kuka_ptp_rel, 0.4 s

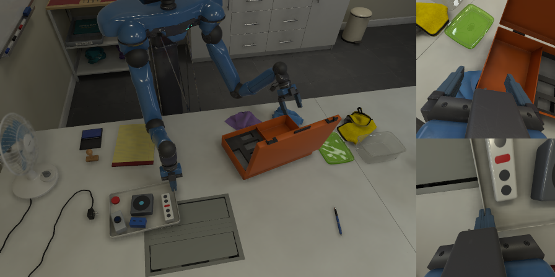R joints 10 27 94 -2 -108 7, 615 -311 25, 23 -7 -97, -29 -96 0, 2. L joints 30 24 119 17 -105 -16, 572 425 150, 64 4 -77, 6 -100 0, 94. Torso joints 497. Base. Camera 1343 -547 1182, -58 34 -74, 51 86 0

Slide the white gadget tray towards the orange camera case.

R: PTP_REL {A1 -1.28, A2 -6.67, A3 10.91, A4 -0.44, A5 -4.67, A6 0.70}
R: GRIP(1.6)
